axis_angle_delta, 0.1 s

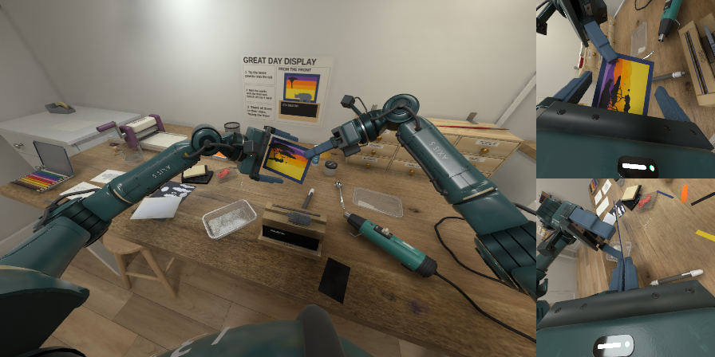R 543 2 206, -7 83 -55, 85 -24 -47, 1. L 530 64 188, 44 -80 -41, -42 22 -88, 110. Base. Camera 114 19 447, 77 17 -61, 22 -98 0

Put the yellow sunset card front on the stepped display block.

right position: -0.1 0.0 0.0; gripper: 0.0
left position: -1.0 2.0 0.9
base: 0.0 0.0 0.0
